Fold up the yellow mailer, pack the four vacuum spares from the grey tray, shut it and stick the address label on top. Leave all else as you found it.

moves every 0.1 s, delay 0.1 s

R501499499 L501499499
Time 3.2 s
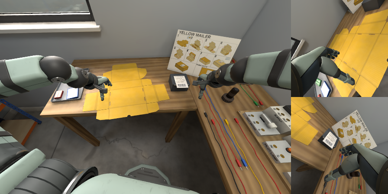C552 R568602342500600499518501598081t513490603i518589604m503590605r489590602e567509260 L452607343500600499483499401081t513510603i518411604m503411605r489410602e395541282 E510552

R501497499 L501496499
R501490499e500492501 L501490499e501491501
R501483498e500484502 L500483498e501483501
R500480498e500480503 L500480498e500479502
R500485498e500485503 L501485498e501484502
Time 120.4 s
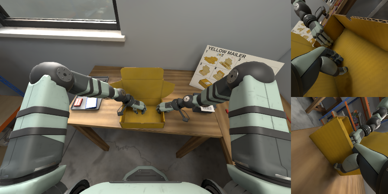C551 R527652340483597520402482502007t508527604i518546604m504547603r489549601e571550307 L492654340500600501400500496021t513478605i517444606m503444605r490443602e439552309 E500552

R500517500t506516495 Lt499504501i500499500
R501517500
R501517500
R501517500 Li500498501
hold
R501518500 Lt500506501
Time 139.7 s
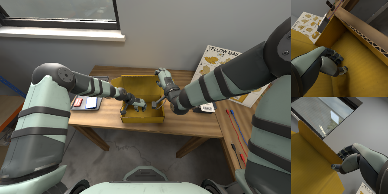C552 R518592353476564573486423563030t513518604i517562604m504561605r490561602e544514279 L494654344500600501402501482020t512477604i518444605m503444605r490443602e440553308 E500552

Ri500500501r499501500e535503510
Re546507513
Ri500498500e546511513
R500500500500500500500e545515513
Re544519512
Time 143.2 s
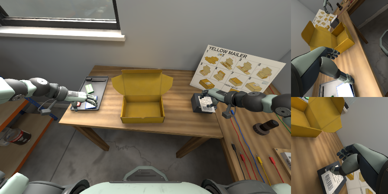C552 R580615334491598518458480589040t512513604i517566605m503565605r489566602e629573244 L420619325501600500407500463081t512509604i518413604m503413605r489412602e398527262 E500552

L439501483500496500500
L443502484500496500500
L464501490
L487500496
hold
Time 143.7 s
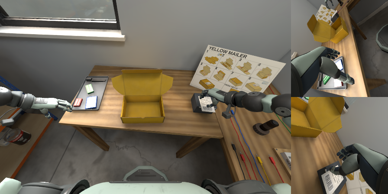C552 R580615334491598518458480589040t512513604i517566605m503565605r489566602e629573244 L395620319501600500409501458081t512509604i518413605m503413605r489412602e393531257 E500552

hold
hold
hold
R500498497 L500499499
hold
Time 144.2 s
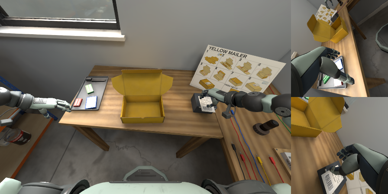C552 R580615334491598518458480589040t512513604i517566605m503565605r489566602e629573244 L395620319501600500409501458081t512509604i518413605m503413605r489412602e392531257 E500552

hold
hold
B502502495
B509508481
L500500500 B518515463
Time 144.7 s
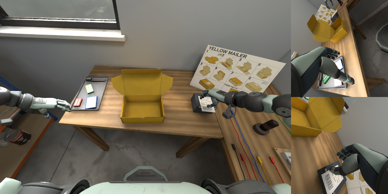C552 R580615334491598518458480589040t512513604i517566605m503565605r489566602e628573244 L395619319500600500409501458081t512509604i518413605m503413605r489412602e392531260 E500552

L499502502499500500500 B525521448
B529524441
L498501502 B528524443
B523520452
B515513467
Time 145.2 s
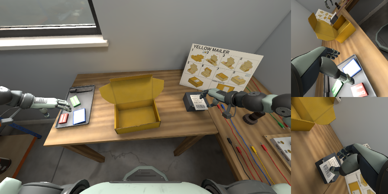C552 R580615333491598517458481589040t512513604i517566605m503565605r489566602e629573243 L395620319501600499409500458081t512509604i518413605m503413605r489412602e393530257 E500552

B506505486
hold
hold
hold
hold
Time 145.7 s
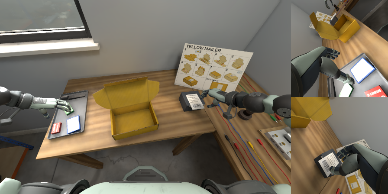C552 R580615333491598518458480588040t512513604i517566605m503565605r489566602e628574244 L395619319500600500409500458081t512509604i518413605m503413605r489412602e392530258 E500552

hold
hold
hold
hold
E510500
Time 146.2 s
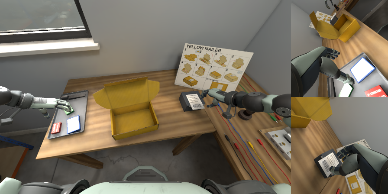C552 R580615333491598518458480589040t512513604i517566605m503565605r489566602e629573244 L395620319500600499409500458081t512509604i518413605m503413605r489412602e393530257 E500552

E535500
E568500
E598500
E614500
E610500
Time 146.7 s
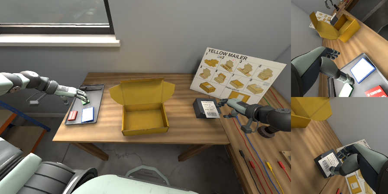C552 R605615307497598519485480597040t512513604i517566605m503565605r489566602e627573207 L424620346500600499401500486081t512509604i518413605m503413605r489412602e404530287 E516552

E587500
hold
hold
hold
hold
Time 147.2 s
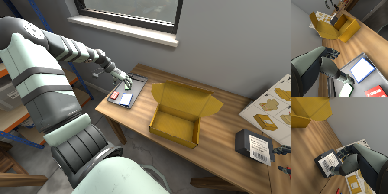C552 R625615266504598519520480596040t512513604i517566605m503565605r489566602e610573165 L469620366500600499402500522081t512509604i518413605m503413605r489412602e430530319 E537552

hold
hold
hold
L500518499
L501537498
L501546498501500500500
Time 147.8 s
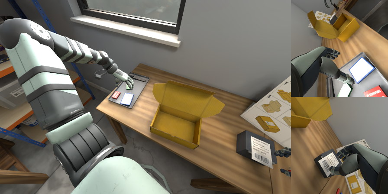C552 R625615265504598520521480596040t512513604i517566605m503565605r489566602e609573165 L470627366500600499402500522081t512509604i518413605m503413605r489412602e431534323 E537552

L501542499
L500526499
hold
L500499498
hold
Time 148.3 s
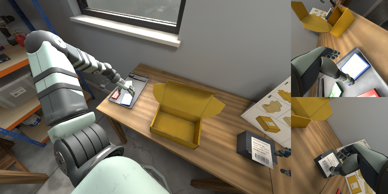C552 R625615265504598519521480596040t512513604i517566605m503565605r489566602e609573164 L470639366500600500402500522081t512509604i518413605m503413605r489412602e432540327 E537552

L499502499
L498515500500499500500
L498527499500498500500
L498527499500498500500
L499521499
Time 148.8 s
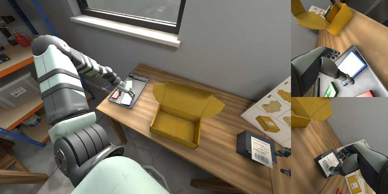C552 R625615265504598519521480596040t512513604i517566605m503565605r489566602e609573164 L470646366500600500402500520081t512509604i518413605m503413605r489412602e432544329 E537552

L500515499
L500513499
L499507499
L499502499
hold
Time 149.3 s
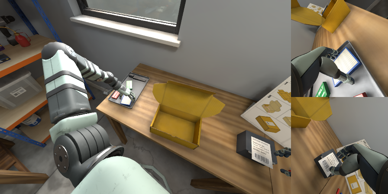C552 R625615265504598519521480596040t512513604i517566605m503565605r489566602e609573164 L470653366500600500402500520081t512509604i518413605m503413605r489412602e432550332 E537552

Lt500495501i500504501m500501500r500502500
Lt500492501i500507501m500505500r500505500
Lt500489501i500510501m500508500r500509500
Lt500495500i500506500m500511500r500510500
Lt500497500m500505500r500505500
Lt500502500i500497500m500501500r500505500
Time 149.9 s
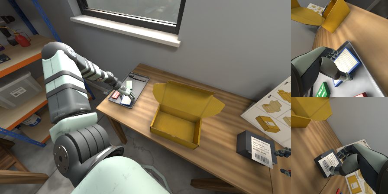C552 R625615265504598519521480596040t512513604i517566605m503565605r489566602e609573164 L470653366500600500402500520068t513502604i518421606m503422605r489422602e432550332 E537552

Lt500494501i500501500r500501500
Lt500488501i500504501m500501500
Lt500484501i499508501m500503500r500502500
hold
Lm500504500
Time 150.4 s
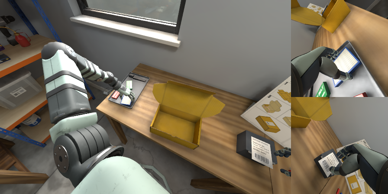C552 R625615265504598519521480596040t512513604i517566605m503565605r489566602e609573164 L470653366500600500402500520066t513499605i518421606m503421605r489421602e432550332 E537552

hold
hold
L500479499
L502459497e496472485
L511454486
L522461473500501500500
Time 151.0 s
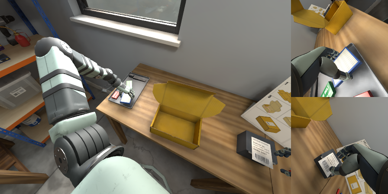C552 R625615265504598519521480596040t512513604i517566605m503565605r489566602e609573164 L471643365500600500402500520066t513499605i517421606m503421605r489421602e431540326 E537552

L532470463500502500500
L538478458500503500500
L540481455
L540482455499502499500
L544486458499502499500e515486494
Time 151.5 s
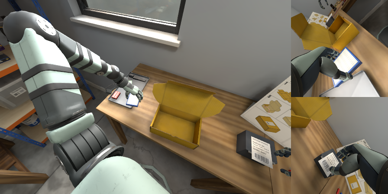C552 R625615265504598519521480596040t512513604i517566605m503565605r489566602e609573164 L486630347499600501403499523066t513499605i517421606m503421605r489421602e436527320 E537552

L549490463500502499500t499488500i501507500r501504500e521491501
L553494469500502500500e530495507
L556497472499503500500e539498509
L557499473e545499509
L555501474500502499500
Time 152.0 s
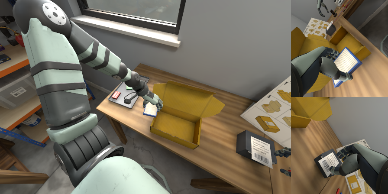C552 R625615265504598519521480596040t512513604i517566605m503565605r489566602e609573165 L513625329499600500404499527066t513500605i518422606m503421605r490422602e450522320 E537552

L544511478
L531525484500501499500
L516537493
L504543498
L498542501500500499500
